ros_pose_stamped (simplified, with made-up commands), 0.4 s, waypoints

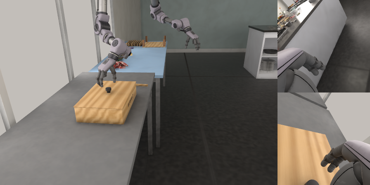R 401 -499 155, 0 -1 -100, -2 -100 1, 75, tips 14 2 124, 25 93 125, 5 92 126, -11 40 66, -27 38 59. L 331 400 210, 0 0 -100, -100 0 0, 96, tips 15 10 123, 26 -104 125, 5 -104 125, -11 -40 66, -27 -38 59. Base. Camera 1408 -1127 573, -70 60 -38, 66 75 -4
right_pose: {position: {x: 0.4010, y: -0.4990, z: 0.1551}, orientation: {x: 1.000, y: -0.009, z: 0.000, w: 0.003}}
right_gripper: {position: 0.0748}
right_thumb: {thumb_x: 0.0145, thumb_y: 0.0025, thumb_z: 0.1242}
right_index: {index_x: 0.0247, index_y: 0.0930, index_z: 0.1253}
right_middle: {middle_x: 0.0050, middle_y: 0.0915, middle_z: 0.1255}
right_ring: {ring_x: -0.0113, ring_y: 0.0402, ring_z: 0.0656}
right_little: {little_x: -0.0270, little_y: 0.0375, little_z: 0.0591}
left_pose: {position: {x: 0.3308, y: 0.4002, z: 0.2105}, orientation: {x: 0.708, y: -0.706, z: 0.001, w: 0.003}}
left_gripper: {position: 0.0960}
left_thumb: {thumb_x: 0.0146, thumb_y: 0.0105, thumb_z: 0.1233}
left_index: {index_x: 0.0258, index_y: -0.1040, index_z: 0.1249}
left_middle: {middle_x: 0.0050, middle_y: -0.1039, middle_z: 0.1253}
left_ring: {ring_x: -0.0113, ring_y: -0.0403, ring_z: 0.0662}
left_little: {little_x: -0.0270, little_y: -0.0376, little_z: 0.0591}
base: {forward: 0.0000, left: 0.0000, turn_left: 0.000}

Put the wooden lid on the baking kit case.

right_pose: {position: {x: 0.3791, y: -0.4716, z: 0.2336}, orientation: {x: 1.000, y: -0.009, z: -0.001, w: 0.002}}
right_gripper: {position: 0.0751}
right_thumb: {thumb_x: 0.0146, thumb_y: 0.0019, thumb_z: 0.1242}
right_index: {index_x: 0.0247, index_y: 0.0914, index_z: 0.1254}
right_middle: {middle_x: 0.0050, middle_y: 0.0920, middle_z: 0.1255}
right_ring: {ring_x: -0.0115, ring_y: 0.0399, ring_z: 0.0653}
right_little: {little_x: -0.0270, little_y: 0.0376, little_z: 0.0597}
left_pose: {position: {x: 0.3307, y: 0.4001, z: 0.2105}, orientation: {x: 0.708, y: -0.706, z: 0.000, w: 0.003}}
left_thumb: {thumb_x: 0.0148, thumb_y: 0.0110, thumb_z: 0.1234}
left_index: {index_x: 0.0254, index_y: -0.1042, index_z: 0.1253}
left_middle: {middle_x: 0.0050, middle_y: -0.1032, middle_z: 0.1253}
left_ring: {ring_x: -0.0113, ring_y: -0.0403, ring_z: 0.0663}
left_little: {little_x: -0.0271, little_y: -0.0376, little_z: 0.0592}
base: {forward: 0.0002, left: -0.0001, turn_left: 0.000}
